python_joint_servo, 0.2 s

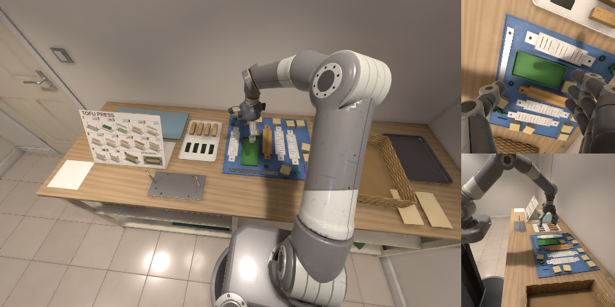R joints 2 40 29 90 -40 66 -5, 632 187 209, 0 0 -100, 94 34 -1, 113, tips 0 -71 176, 30 65 178, 0 65 178, -30 65 178. Torso joints 875. Base. Head 10 55. Camera 11 170 873, 57 10 -82, 17 -98 0
arm.servo_j([0.037, 0.700, 0.505, 1.562, -0.701, 1.156, -0.079])
arm.gripper.move(0.113)
arm.move_thumb(0.000, -0.071, 0.176)
arm.move_index(0.030, 0.065, 0.178)
arm.move_middle(0.000, 0.065, 0.178)
arm.move_ring(-0.030, 0.065, 0.178)
torso.move(0.875)
base.move(0.000, 0.000, 0.000)
head.move(0.173, 0.958)

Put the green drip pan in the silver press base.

arm.servo_j([-0.001, 0.699, 0.438, 1.584, -0.646, 1.095, 0.211])
arm.gripper.move(0.108)
arm.move_thumb(0.000, -0.069, 0.175)
arm.move_index(0.030, 0.064, 0.178)
arm.move_middle(0.000, 0.064, 0.178)
arm.move_ring(-0.030, 0.064, 0.178)
